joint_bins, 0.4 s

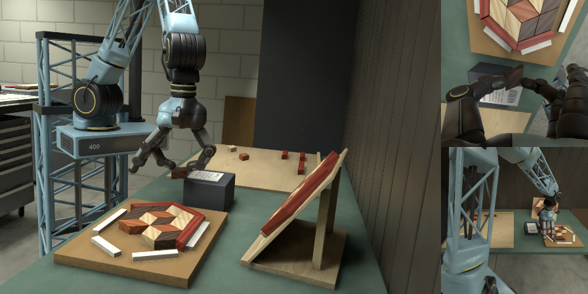R joints -30 25 -39 112 21 50 114, 642 -19 108, 0 0 -100, -70 -71 0, 26, tips 0 -27 158, 30 108 169, 0 23 160, -30 109 169. Torso joints 455. Base. Camera 1388 -508 361, -76 62 -21, 62 78 6

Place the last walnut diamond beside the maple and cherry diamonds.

168 156 130 90 142 145 111 19 128 128 128 128 128 128 128 128 128 128 128 128 128 128 128 128
